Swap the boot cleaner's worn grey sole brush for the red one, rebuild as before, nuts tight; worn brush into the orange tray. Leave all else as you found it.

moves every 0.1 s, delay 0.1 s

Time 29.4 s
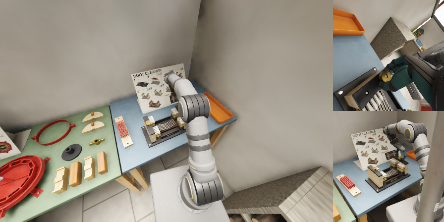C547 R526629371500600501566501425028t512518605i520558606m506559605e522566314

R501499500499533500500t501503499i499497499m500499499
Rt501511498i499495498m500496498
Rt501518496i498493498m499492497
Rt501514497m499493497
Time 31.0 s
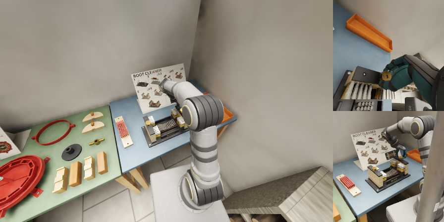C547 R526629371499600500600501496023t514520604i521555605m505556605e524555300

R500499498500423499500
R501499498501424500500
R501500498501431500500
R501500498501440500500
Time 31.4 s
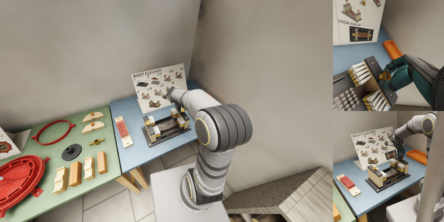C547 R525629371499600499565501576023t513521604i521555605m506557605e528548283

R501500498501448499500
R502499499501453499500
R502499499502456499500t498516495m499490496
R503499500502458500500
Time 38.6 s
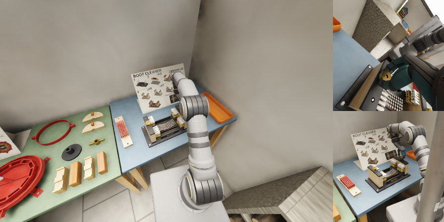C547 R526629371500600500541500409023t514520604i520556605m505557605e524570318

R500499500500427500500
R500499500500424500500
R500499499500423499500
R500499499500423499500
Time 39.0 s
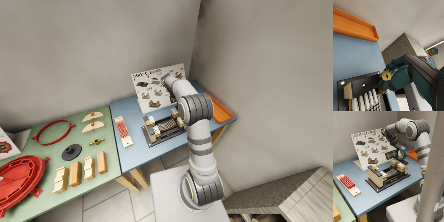C547 R526629371499600501592501461023t514520604i520556605m505556605e522561308

R500499499500423499500
R500499499500423499500
R500500499500423500500
R501500498500424500500t498518495
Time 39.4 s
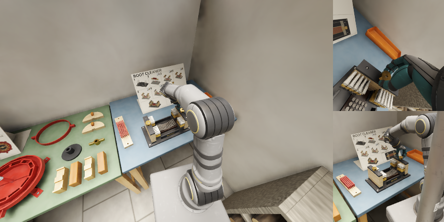C547 R526629371499600500595501531023t514520604i520556605m505556605e525551292

R501499498501429500500
R501499498501438500500
R501499498501447500500
R501499499501453500500
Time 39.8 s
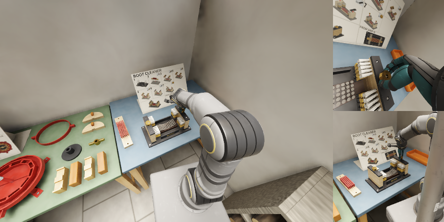C547 R525629371499600499548501588023t514521604i520557605m505557605e530547278

R502499499502456500500
R503499500502458500500
R503499500502460500500
R503499500501457500500
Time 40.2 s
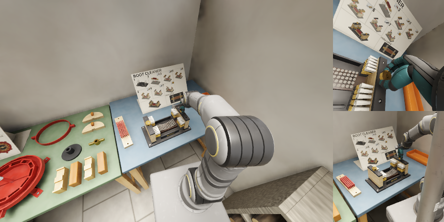C547 R525629371500600499496501600023t513522604i520557605m505558605e532547275

R502499501501451500500
R502499501502443501500
R502498501502435502500
R502498501502429502500
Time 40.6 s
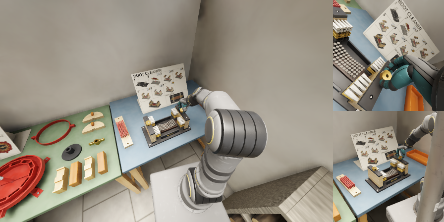C547 R526629371501600498454502589023t513522604i520557605m505558605e533548279

R501498502502426502500
R501499502501425502500
R501499501501424501500
R501499501500424501500t498517495
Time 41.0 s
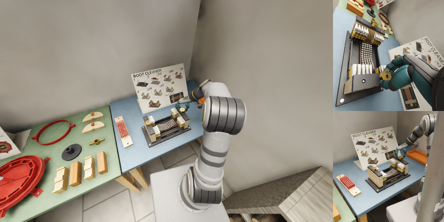C547 R525629371501600500403501524023t514521604i520556605m505557605e534552295

R501499501500424501500
R501499501499424501500
R501499501499424501500
R500499501500424500500t498513496i499493498m500493498
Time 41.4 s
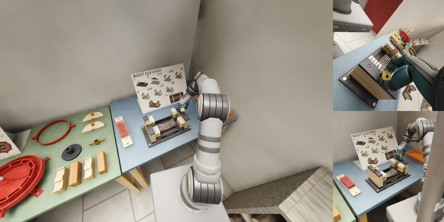C547 R526629371501600500415501447023t513521604i520556605m505557605e536562311

R500499501500424500500t499504499i500498499m500498499
R500499500500427500500t500499500i500501500m500501500
R500499501499446500500t500499500i500501500
Rt500498500i500502500m500502500
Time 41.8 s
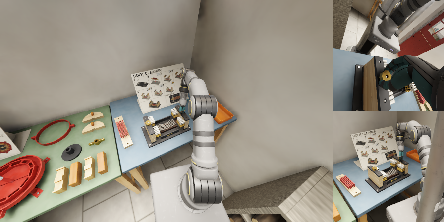C547 R526629371500600501469501405025t514520604i521557605m505558605e532571319

R500499500499486500500t500498500i500502500m500502500
Rt499495500i500506500m500505500
Rt499495500m500505500
Rt499497500
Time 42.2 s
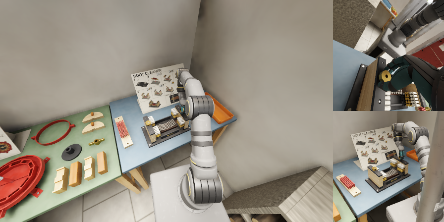C547 R526629371500600500497500400034t513515605i521562605m505562605e530572320

R500500500500503500500
R500500500500522500500
R501500500500543500500i499501500
R501500500500561500500
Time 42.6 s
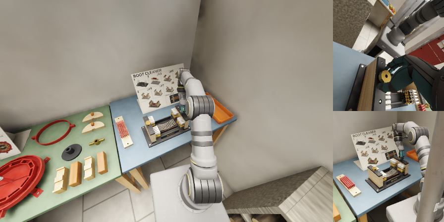C547 R526629371500600500492500400038t513514605i521564605m506565605e530572320

R501499501499570500500
R500498501499573501500
R501498501499575501500
R501498500500575501500
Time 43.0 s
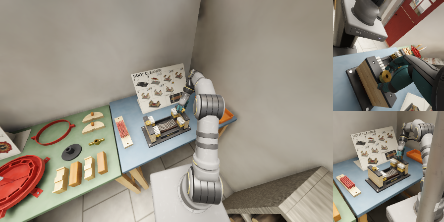C547 R526629371501600500425501433039t513513605i520565605m505565605e535567316

R501499500500576501500
R501499500500576501500
R501499500500576501500
R501499500500575501500
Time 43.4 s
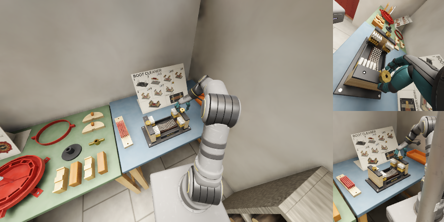C547 R525629371501600500400501507039t513513605i520565605m505565605e537556303

R501499500500574500500
R502500499500573500500
R502500499500570500500
R501500499500562500500
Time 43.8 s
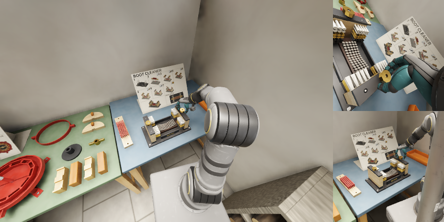C547 R526629371501600499435501576039t513513605i520565605m505565605e534549286

R500499500501553500500
R499499501502545500500
R498498502502541500500
R498498502501540500500
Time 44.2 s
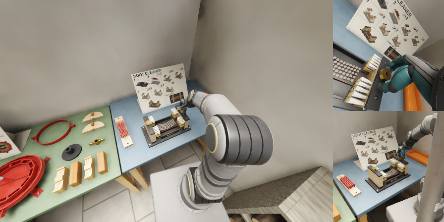C547 R526629370501600498486502599039t513513605i520565605m505565605e532547276

R499499502501541500500
R500499502501543500500
R501499503501549499500t500505500i500496500m500495500
R501498503501558499500
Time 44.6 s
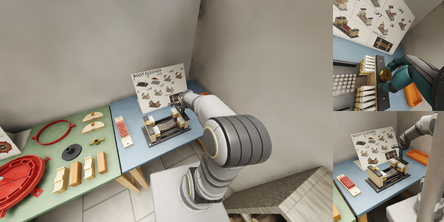C547 R525629370499600498529502596039t513514605i520565605m505565605e531547275

R502498503501566499500t500505500i500496500m500495500
R502498502501572498500t500505500i500501500m500500499
R501499501501562498500t500504500m500501500
R500500500501542498500t500500499i501500500m500499500
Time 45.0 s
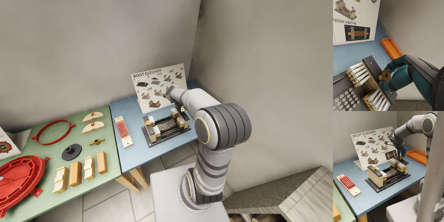C547 R526629371499600499582502557030t512518605i520562605m506560605e528549284

R500500500t501506499i500496500m500496500
Rt501512497i500493499m500493498
Rt502518495i499491498m499491497
Rt502518495
